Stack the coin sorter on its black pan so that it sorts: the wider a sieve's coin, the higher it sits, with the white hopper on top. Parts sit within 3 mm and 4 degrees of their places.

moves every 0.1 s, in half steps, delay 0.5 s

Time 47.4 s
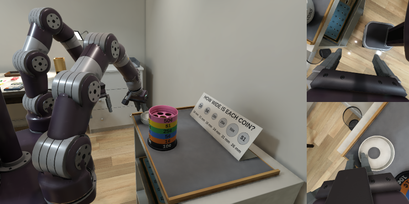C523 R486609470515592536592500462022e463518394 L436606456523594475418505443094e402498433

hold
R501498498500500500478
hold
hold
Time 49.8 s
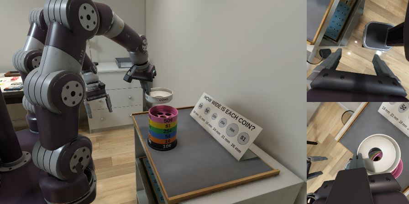C523 R496569435515591538592501461004e457495355 L436606456523594475418505443094e402498433

hold
hold
R500508496502500501500
R500516494503500503500
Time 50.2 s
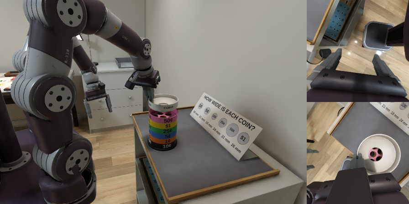C523 R498571424515592537592501461004e454495349 L436606456523594475418505443094e402498433

R500518494
R499518497
R498516499
R499514497
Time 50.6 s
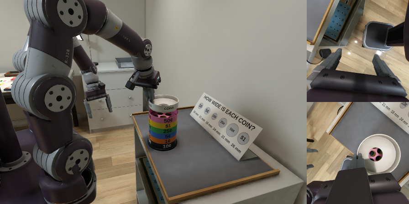C523 R499573423514592538592502461004e455495349 L436606456523594475418505443094e402498433

hold
hold
hold
R500500500500500500518
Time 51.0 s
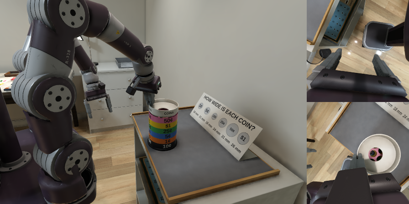C523 R499577423513592538592503461004e455495350 L436606456523594475418505443094e402498433

hold
hold
R499498497
R499490497
R499476497
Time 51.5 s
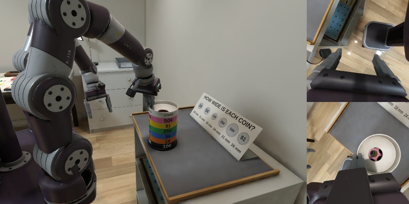C523 R499578423513592538592503461016e456495350 L436606456523594475418505443094e402498433

R493466497500500500505
R481464493
R463464484500500500516
R441464476e466486453 Le500502500
R430466471500500500513e465488446
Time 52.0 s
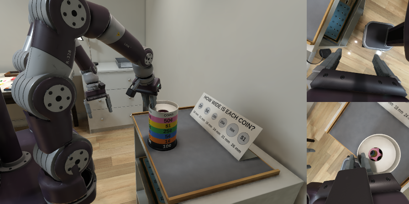C523 R499575423513592538592503461022e455495349 L436606456523594475418505443094e402498433

R428472469
R440478473499500502505
R456484481
R474490490
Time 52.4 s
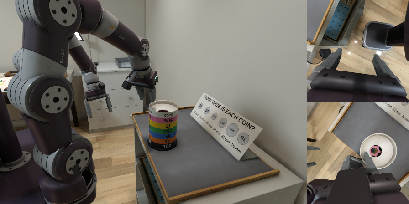C523 R493569421514591538592502461042e450493342 L436606456523594475418505443094e402498433

hold
hold
hold
hold
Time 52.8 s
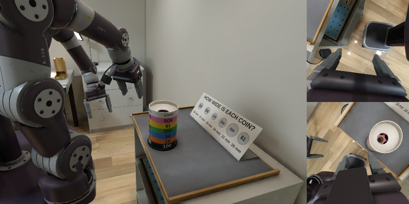C523 R479563414514591538592502461060e444493331 L436606456523594475418505443094e402498433

hold
hold
hold
hold
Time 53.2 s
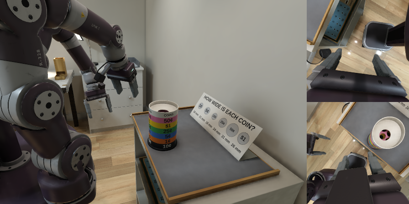C523 R477562414514592538592503461060e444493330 L436606456523594475418505443094e402498433

hold
hold
hold
hold
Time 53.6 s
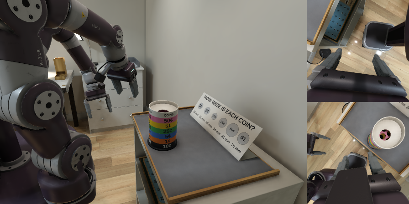C523 R477562414513592538592503461060e444493330 L436606456523594475418505443094e402498433

hold
hold
hold
hold
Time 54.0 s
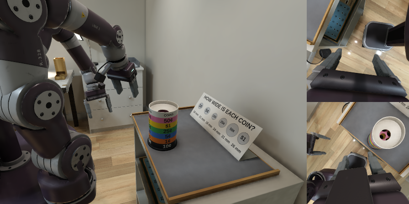C523 R477562414513592538592503461060e444493330 L436606456523594475418505443094e402498433

done
